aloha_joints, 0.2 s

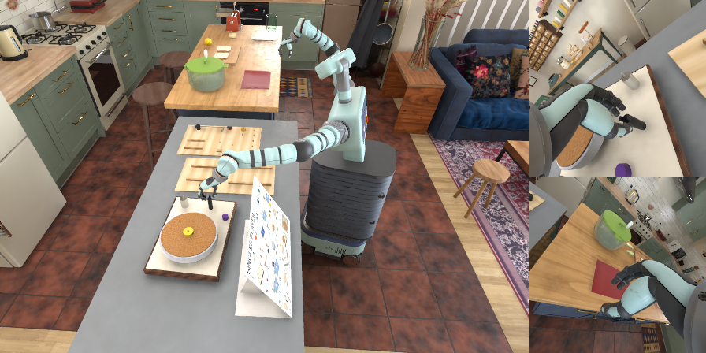R joints 114 91 -50 103 135 -130 96, 497 -327 324, 0 -1 -100, 98 -20 0, 37, tips 13 14 105, 20 64 106, 5 64 106. L joints 115 100 -113 56 122 -59 32, 541 698 114, 1 -2 -100, -80 -60 0, 23, tips 13 -21 105, 20 -57 105, 5 -57 105. Torso joints 143. Base. Camera 42 1523 1089, 22 -70 -68, -95 -30 1
[1.999, 1.739, -1.980, 0.980, 2.121, -1.024, 0.551, 0.29, 0.013, -0.021, 0.105, 0.020, -0.057, 0.105, 0.005, -0.057, 0.105, 1.985, 1.582, -0.871, 1.791, 2.365, -2.264, 1.675, 0.46, 0.013, 0.014, 0.105, 0.020, 0.064, 0.106, 0.005, 0.064, 0.106, 0.143, 0.000, 0.000, 0.000]

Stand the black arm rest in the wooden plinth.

[2.028, 1.735, -1.957, 0.956, 2.123, -1.085, 0.557, 0.28, 0.013, -0.021, 0.105, 0.020, -0.057, 0.105, 0.005, -0.057, 0.105, 1.985, 1.582, -0.871, 1.790, 2.364, -2.264, 1.675, 0.47, 0.013, 0.015, 0.105, 0.020, 0.064, 0.105, 0.005, 0.065, 0.106, 0.143, 0.000, 0.000, 0.000]
